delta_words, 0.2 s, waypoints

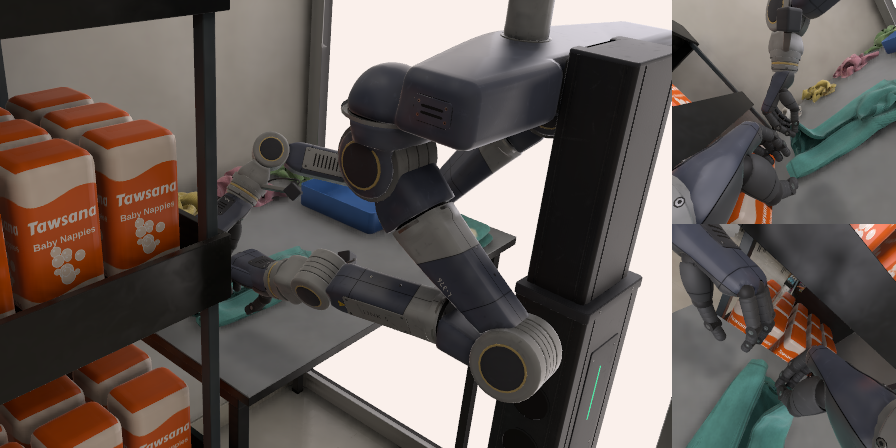R -178 684 1191, -8 99 -7, -70 -10 -70, 0, tips 15 48 121, 21 55 125, 4 54 124, -12 51 122, -27 53 110. L -119 678 1098, -33 88 33, 62 47 -62, 31, tips 15 -24 125, 21 -70 125, 4 -70 125, -12 -70 122, -27 -73 109. Base. Camera 1560, 2 44 90, 100 -6 0

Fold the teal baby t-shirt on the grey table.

R right 2 up 2 tipaway 0t502507497i499491497m500498499r500500500l500500500 L up 1 near 1 tipaway 0 close 1t500500500i500501500r500501500l500500500 B500499500
